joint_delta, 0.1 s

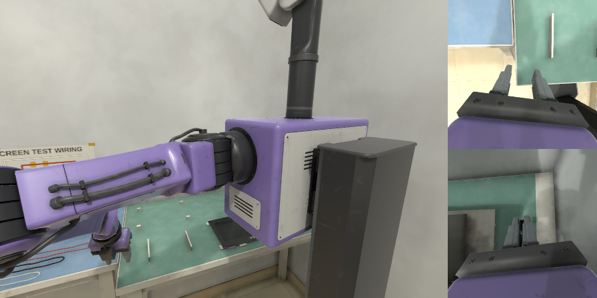R joints 56 75 93 55 123 31 -52, 541 -668 47, 61 -2 -79, -4 -100 0, 10. L joints 82 108 64 128 56 43 -7, 363 400 75, 40 -16 -91, -37 -93 0, 44. Torso joints 819. Base. Camera -275 425 538, 82 -53 -21, -54 -84 1

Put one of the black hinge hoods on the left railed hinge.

R513580466622441460605497 L500501500501500500500500 B500500500
